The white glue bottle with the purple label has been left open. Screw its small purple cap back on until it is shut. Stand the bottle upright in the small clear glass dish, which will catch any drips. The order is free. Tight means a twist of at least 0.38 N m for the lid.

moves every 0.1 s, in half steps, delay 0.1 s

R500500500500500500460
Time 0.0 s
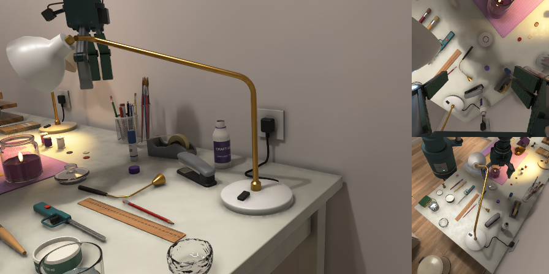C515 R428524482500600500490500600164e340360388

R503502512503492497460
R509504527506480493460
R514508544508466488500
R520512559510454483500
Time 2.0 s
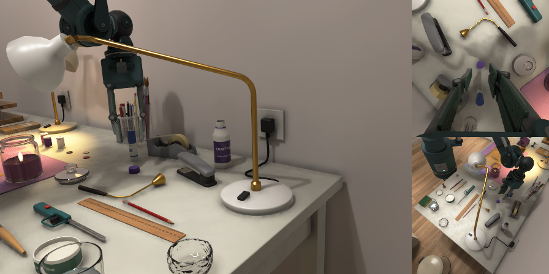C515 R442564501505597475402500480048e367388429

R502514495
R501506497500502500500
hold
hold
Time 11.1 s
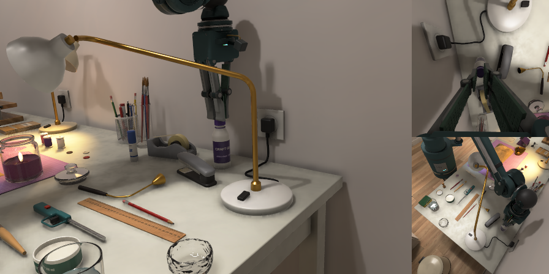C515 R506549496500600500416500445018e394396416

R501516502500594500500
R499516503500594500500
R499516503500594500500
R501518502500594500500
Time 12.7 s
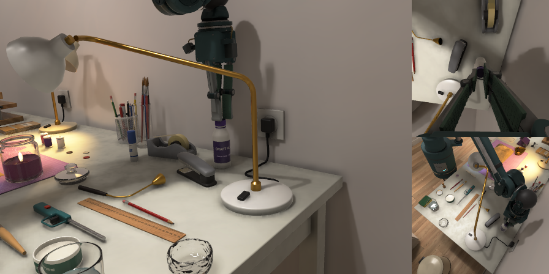C515 R505549496500600500565500576018e394397416

R503522501499594498500
R503524501499594498500
R503522501500586500500
R504510500500554500500
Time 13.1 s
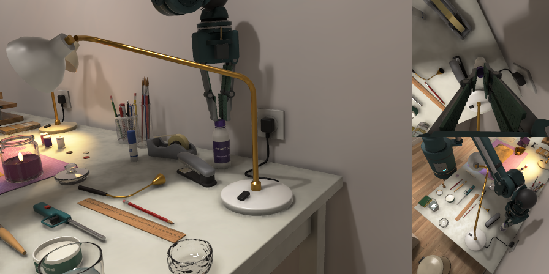C515 R505549497500600500598500517018e394397416

R504496500500514500500
R502492499500466500500
R500492500500430500500
R499498503500414500500
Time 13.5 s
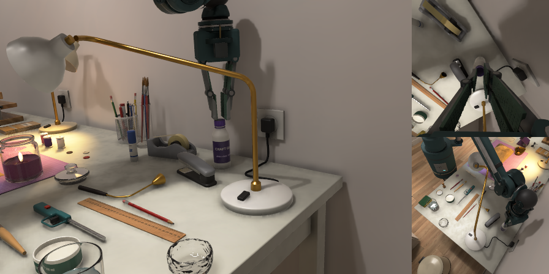C515 R506548497500600500593500536018e393396415

R500500500500412500500
R500500500500414500500
R500500500500414500500
R500500500500412500500
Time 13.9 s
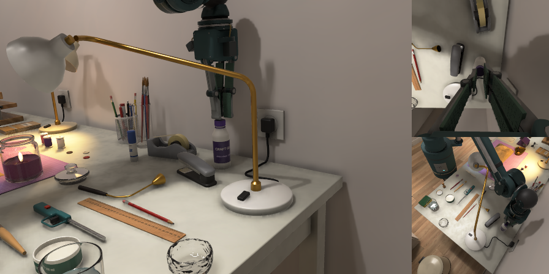C515 R505548497500600500551500586018e393396415

R500500500500416500500
R500500500500432500500
R500504500500452500500
R500518500500474500500
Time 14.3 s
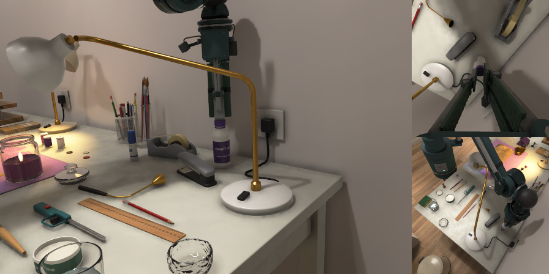C515 R506548497500600500500500600018e393396415

R500534500500494500500
R500534500500514500500
R500538500498530501500
R500538500498540501500
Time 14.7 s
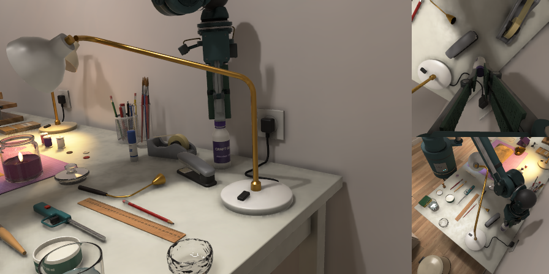C515 R505549497501600500507500600018e394397416

R500538500498546501500
R500538500500548500500
R501538502500548500500
R501538502498548501500
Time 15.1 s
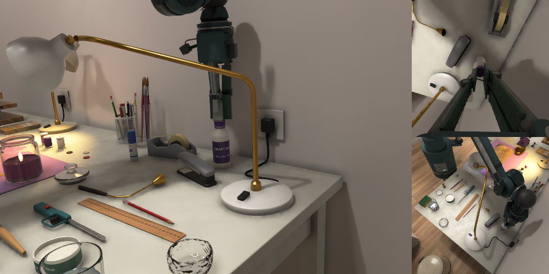C515 R505549496501600501540499592018e394397416

R502538504498550501500
R503538503500550500500
R503538503500550500500
R504538500500550500500
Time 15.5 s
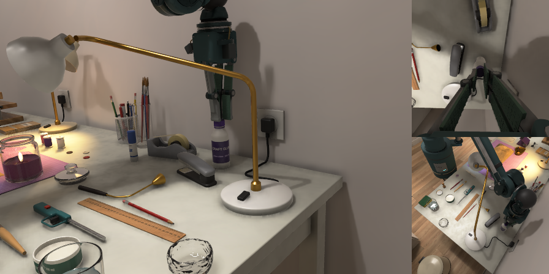C515 R505549497500600500569500572018e394397416

R504538500500550500500
R504538500498550501500
R503538501498550501500
R503538501500550500500
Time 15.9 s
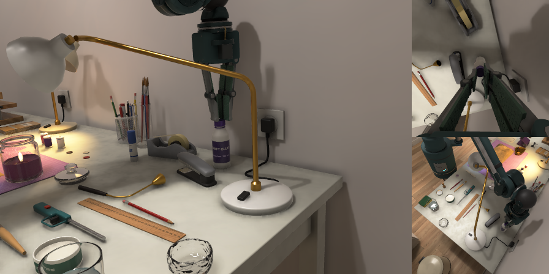C515 R505549497500600500590500543018e394397416

R503538501500550500500
R503538501498550501500
R501538502498546501500
R503538501500530500500
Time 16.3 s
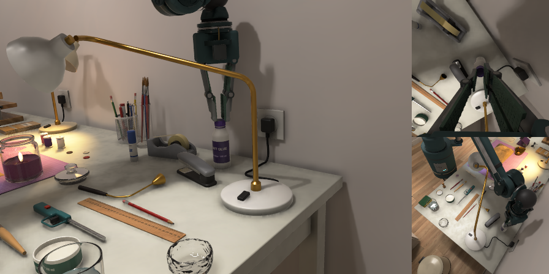C515 R505549497500600500599500510018e394397416

R503538501
hold
hold
R503512501
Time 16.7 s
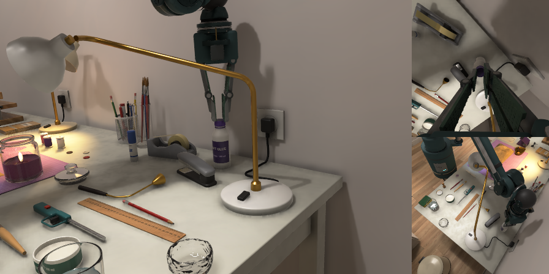C515 R505549497501600501600499506018e394397416

R501490502498500501540
R493482503495482493540
R485484506491462484540
R480492508484446476540
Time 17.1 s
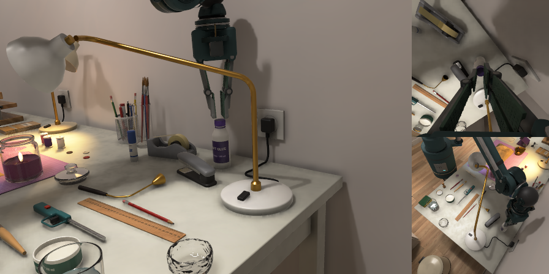C515 R504547498506600497598495521020e390394416

R480498508479434474540
R476502510473430476534
R475504508469432478500
R479508511470440480500
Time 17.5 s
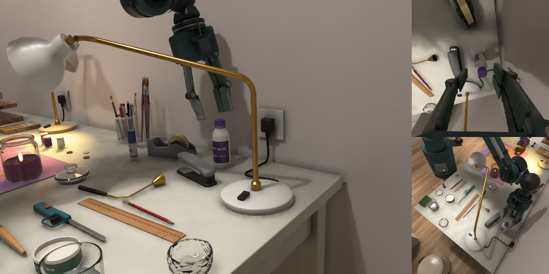C515 R499547499527595488572488568072e381390420

R482510508472450484500
R485510506473460487500
R489508505477468490500
R493508503482476494500
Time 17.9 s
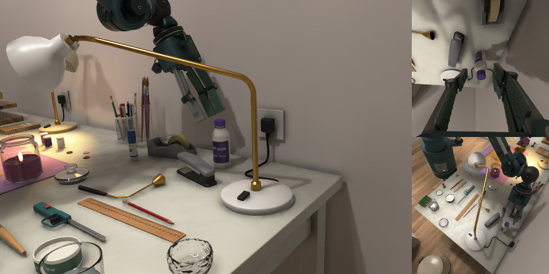C515 R496549501543588481545498589072e376390425

R494506502488484496500
hold
R499502503
R500502500
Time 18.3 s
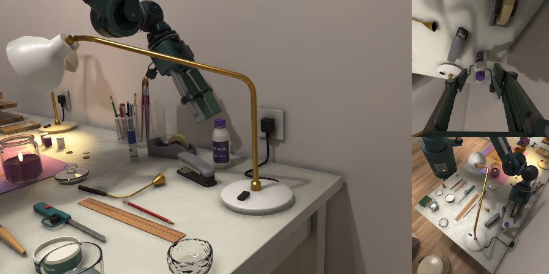C515 R495550501546587479538502592072e376390426

R500502500500500500500
hold
hold
R509520496
R518540492502502499500
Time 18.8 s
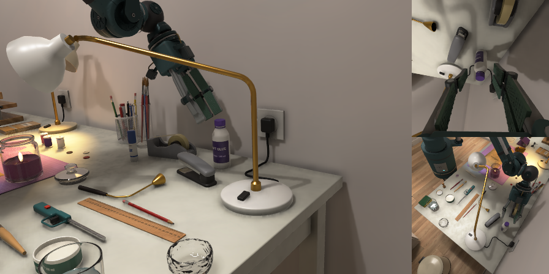C515 R495550501546587479538502592072e377391427

R528552489502504499500
R527552487502504499500
R528552489
R524542490502502499500
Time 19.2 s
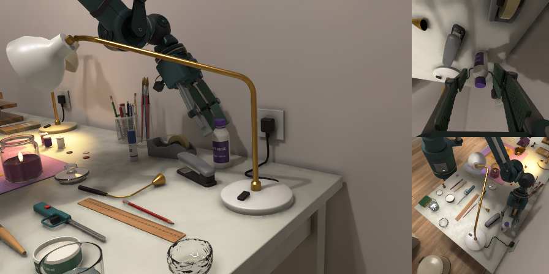C515 R501562499546586479540501592072e383398430

R517532493
R511524495
R506512498
hold
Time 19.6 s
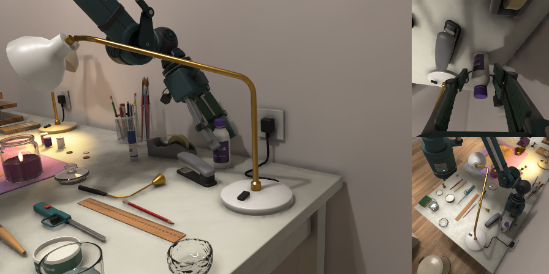C515 R504568497546586480541500591072e387401431

hold
R500500500500502500471
hold
hold
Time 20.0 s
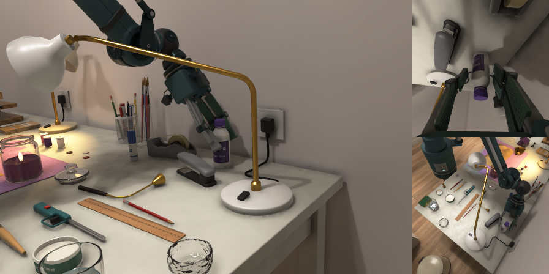C515 R504568497546586479542500591072e387401431

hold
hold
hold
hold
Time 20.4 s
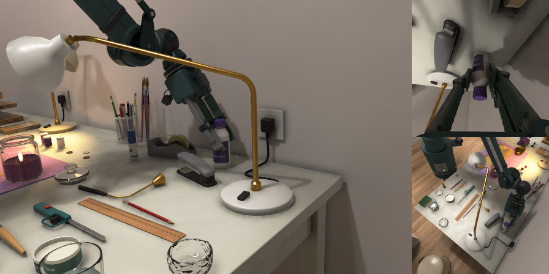C515 R504568497546586479542500591045e387401431

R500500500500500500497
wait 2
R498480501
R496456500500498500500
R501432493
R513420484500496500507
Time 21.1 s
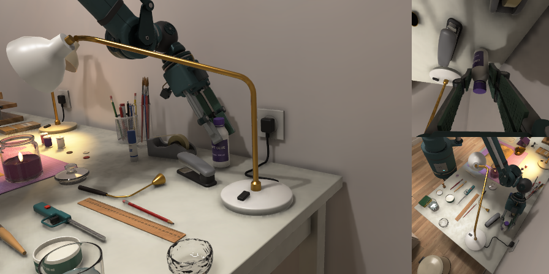C515 R504560496546586479541500591046e383396427

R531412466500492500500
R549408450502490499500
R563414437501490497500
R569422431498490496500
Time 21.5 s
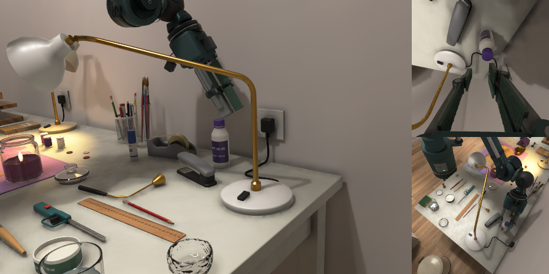C515 R513540487545587483535500594045e380386415

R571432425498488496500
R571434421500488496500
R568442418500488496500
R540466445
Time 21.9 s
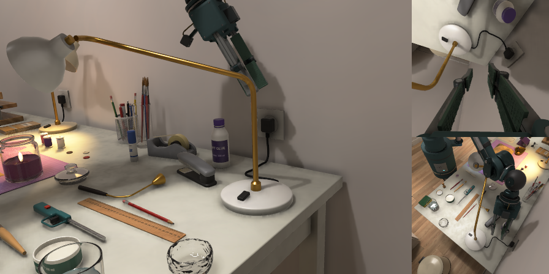C515 R528526470547587487526500596043e380380403

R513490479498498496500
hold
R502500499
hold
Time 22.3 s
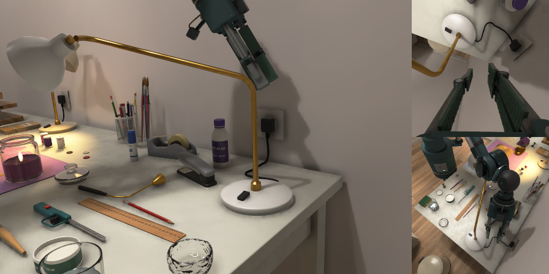C515 R530524467548587487526500597043e380380401

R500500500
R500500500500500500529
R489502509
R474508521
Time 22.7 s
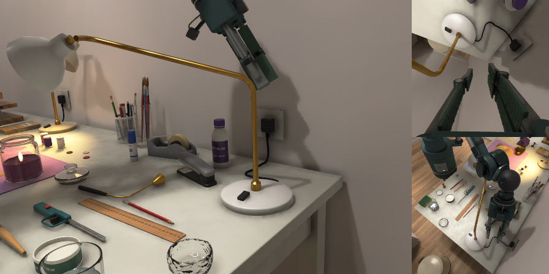C515 R529524468548587487526500597046e379379401

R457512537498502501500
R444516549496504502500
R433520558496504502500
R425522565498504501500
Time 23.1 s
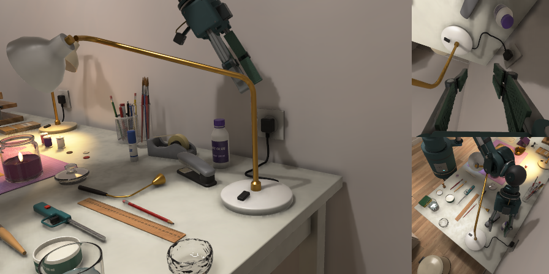C515 R517528478548586485528501596072e376380407

R419524570499506503500
R417526571497506503500
R423528566497506503500
R430528561499506503500
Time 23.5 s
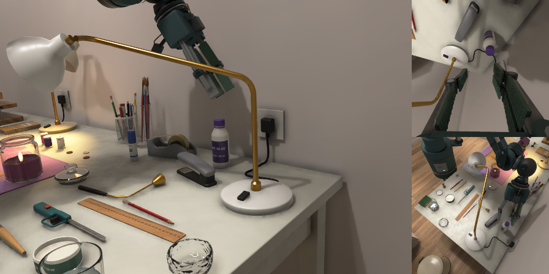C515 R500533494548586481532503595072e371382416

R445536551502506504500
R462544539502508504500
R486546523503506501500
R503544507503504501500
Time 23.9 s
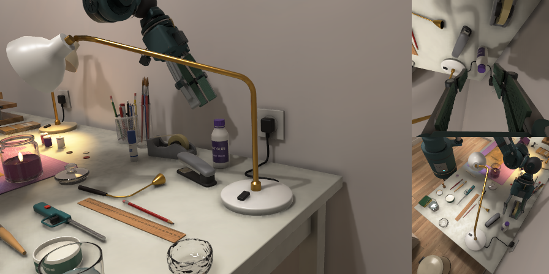C515 R491542503547586479536503593072e371386424

R509534496
R508522499502502504500
R506510498
R504504498
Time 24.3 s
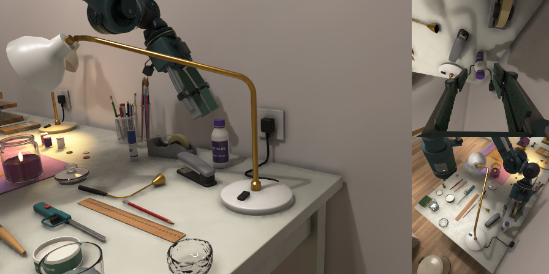C515 R493548502546587479538502592072e374389426

hold
R500500500
hold
hold
R511520495
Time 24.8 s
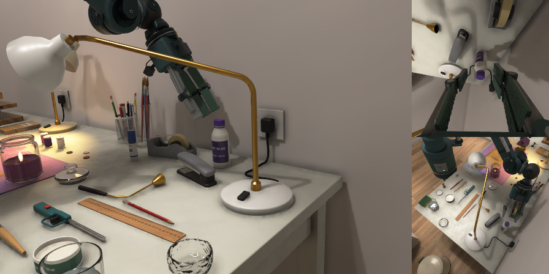C515 R493548502545587479538502593072e374389426

R522542491502502499500
R531560487502504499500
R531562487502504499500
R530558488
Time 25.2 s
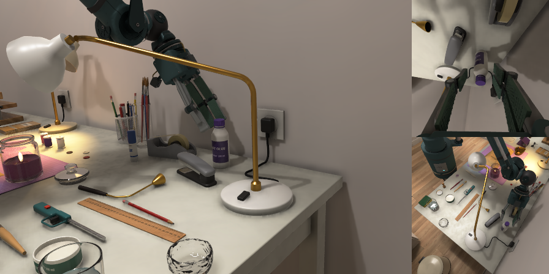C515 R499559500546587479540501592072e381396429

R525546488502502499500
R520534492
R513526495500502500500
R506514498
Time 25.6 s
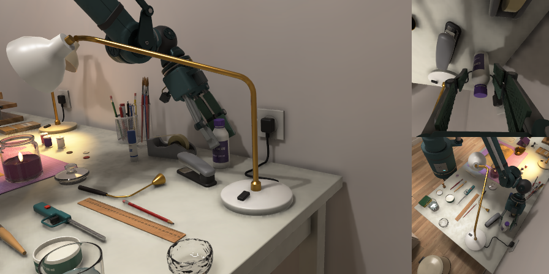C515 R504568497546586479541500591072e386401431

hold
hold
R500498500500500500470
hold
hold
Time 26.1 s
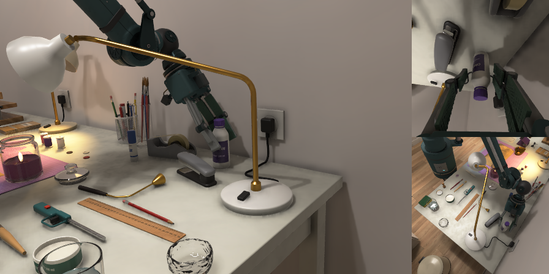C515 R504568497546586479541500591072e386401431

hold
hold
hold
hold
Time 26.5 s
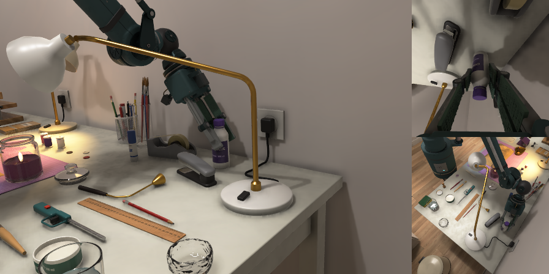C515 R504568497546586479541500591045e386401431

hold
R500500500500500500496
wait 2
R496480502
R496456502
R501432493502498499500
R514420481502494499500
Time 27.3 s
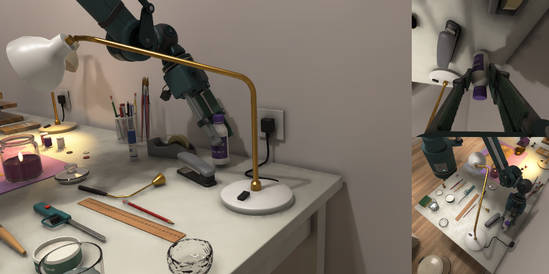C515 R504562497545587479541501591045e383396428

R531408466500492500500
R549408452499492498500
R561416438499490498500
R567422431500488496500
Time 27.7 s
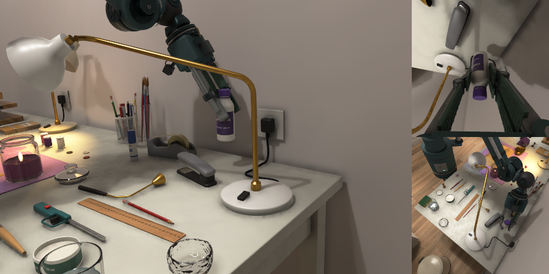C515 R511542489545587482536501593045e380387415

R571430425500488496500
R569434422498488496500
R570442417498488496500
R565446411498488496500
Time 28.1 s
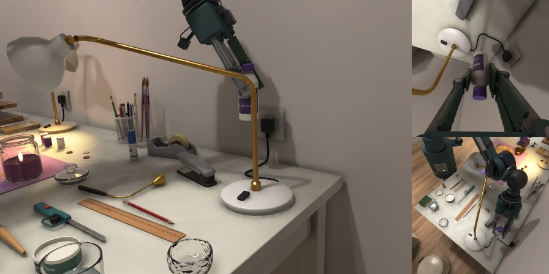C515 R527527472547587487527500596045e380380403

R557452401500488496500
R547458394498488496500
R533470387498486496500
R516482381499486498500
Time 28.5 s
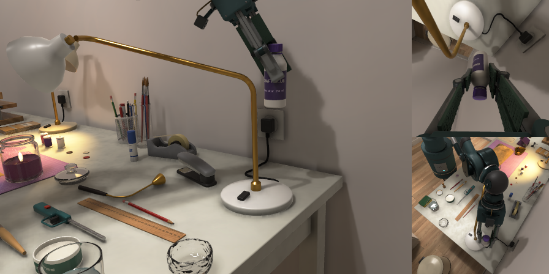C515 R538517450548587492517500598045e378375389

R496496379499488498500
R476510382497488499500
R457526390497488499500
R442534396496488502500
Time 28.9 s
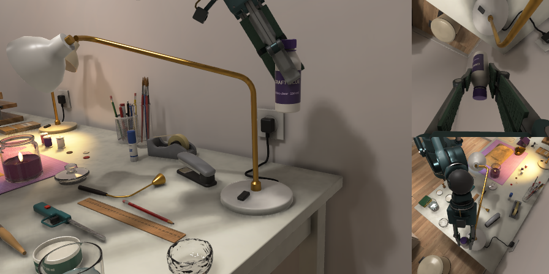C515 R535517424551586498506499600045e371368377

R433542406497490503500
R426546414497490503500
R420550421497490503500
R417552424498492505500
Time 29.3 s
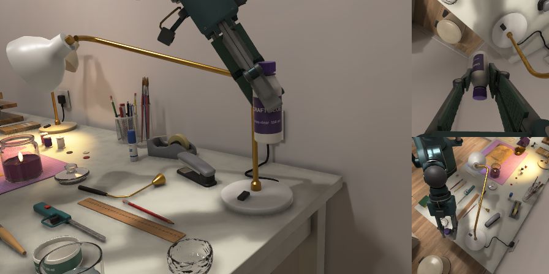C515 R520527404552585503496499600045e364364368

R415552431498492505500
R418552438498492505500
R426546446498494505500
R436542455498494505500
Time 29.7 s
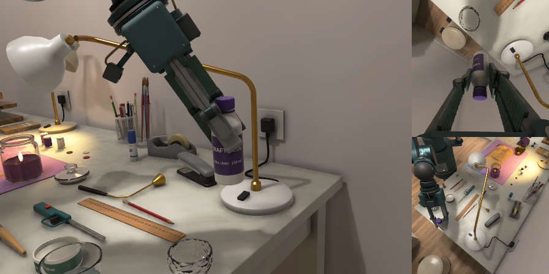C515 R502538389552585506489499599045e360362363

R446534464498494505500
R458528472498496505500
R468520481
R478514488
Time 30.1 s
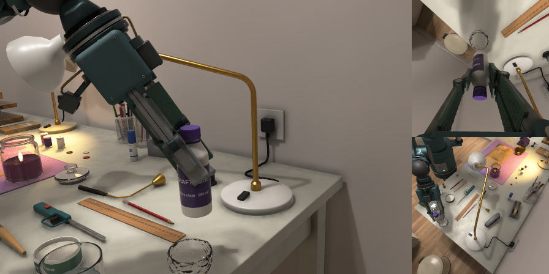C515 R491545381551586508485500599045e360362361

R489508494499500503500
hold
hold
hold
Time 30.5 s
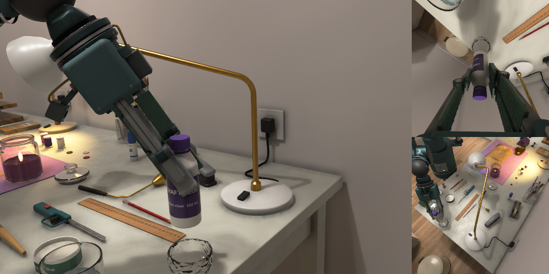C515 R489546380549587507485500599045e360362361

hold
R499522503
R499546503
R501560502
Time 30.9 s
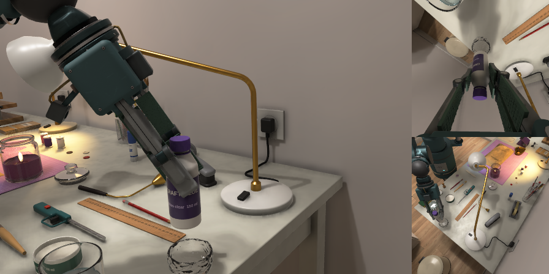C515 R489550380550586508485500599045e366364362

R498560501
R500556500
R500544500
R500530500
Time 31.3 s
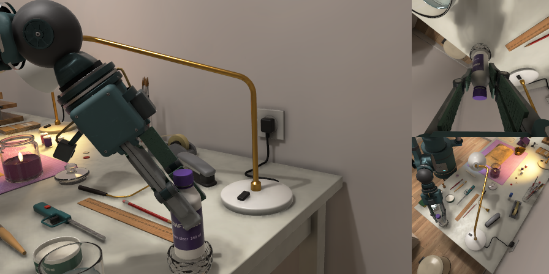C515 R489563380551586508485500599045e379371364

R500520500
R498510501
hold
hold
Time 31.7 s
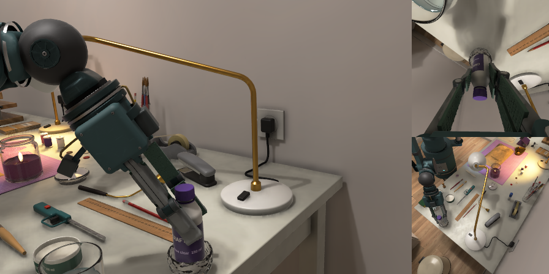C515 R489566381550586507485500599045e382372365

hold
R500502500500498500527
hold
hold
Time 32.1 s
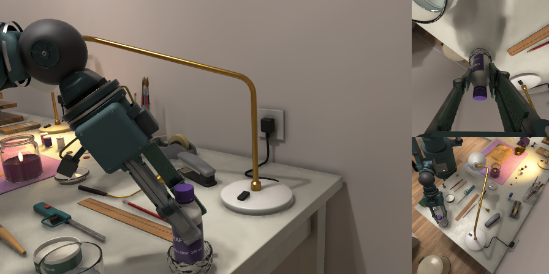C515 R489566381550586508484500599045e382372364

hold
hold
hold
hold
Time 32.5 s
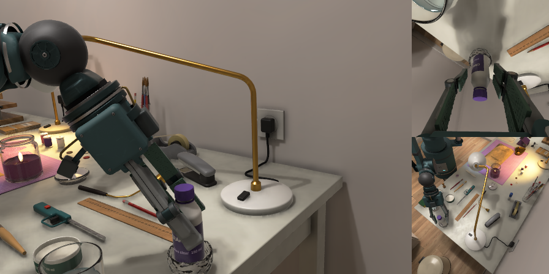C515 R489567381550587508485500599072e382372364

hold
R495490498
R486474497
R474456495
R465440495
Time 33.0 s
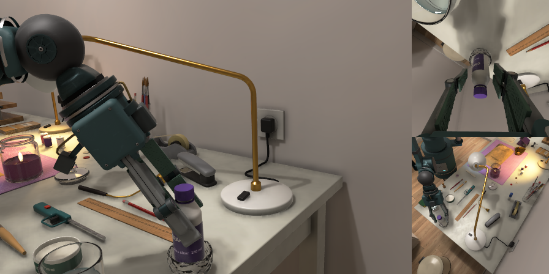C515 R487563380549587508485500599072e375368363

R460432493
R460432493
R465438495
R468446496
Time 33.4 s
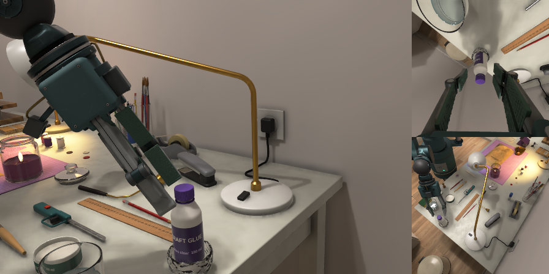C515 R478548379549587508485500599072e353359360

R474458495
R481466497
R488478498
hold
